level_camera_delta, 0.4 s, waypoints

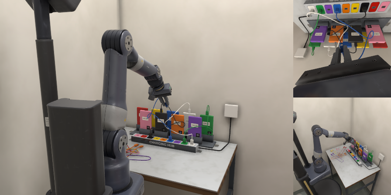R 97 352 1392, 33 80 49, -94 22 27, 12. Base. Camera 590, 0 22 97, 100 1 0

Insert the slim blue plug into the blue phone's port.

R537509588522517517488 B500500500
